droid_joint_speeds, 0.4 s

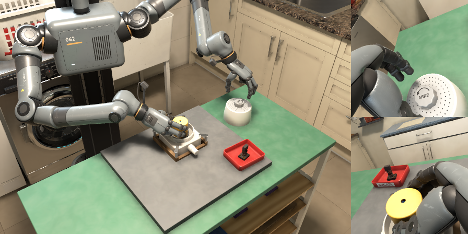R joints 50 19 -49 88 -133 41 -110, 525 237 111, -14 79 -59, 98 19 1, 48, tips 19 17 124, 27 81 125, 6 81 124, -14 43 57. L joints 57 129 -82 132 57 -49 89, 437 532 129, 1 0 -100, -68 -73 -1, 72, tips 16 -2 123, 28 -91 125, 6 -91 124, -13 -40 67. Torso joints 634. Camera 1435 -117 945, -73 27 -63, 35 94 0

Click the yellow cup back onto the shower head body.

[0.01, 0.01, 0.01, 0.01, 0.00, 0.01, 0.01, 0.66, 0.000, -0.013, 0.011, 0.001, 0.009, 0.003, 0.000, 0.009, 0.005, 0.000, 0.000, 0.000, 0.00, 0.00, 0.00, 0.00, -0.01, 0.00, 0.01, 0.26, 0.000, -0.006, 0.000, -0.001, 0.003, 0.000, 0.000, 0.005, 0.000, 0.000, 0.000, 0.000, 0.002]
